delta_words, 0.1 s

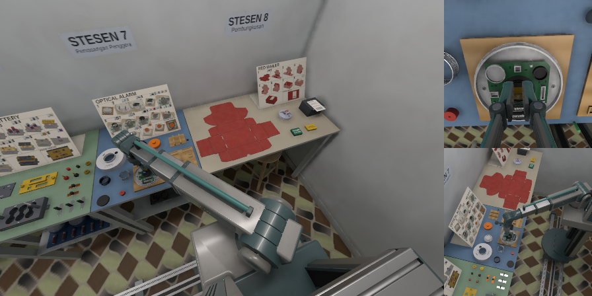R -426 765 433, 0 100 0, 94 0 35, 11. Base. Camera 830, 0 81 59, 100 0 0

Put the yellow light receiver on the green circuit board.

R down 3 tipaway 0 close 11 B500500500
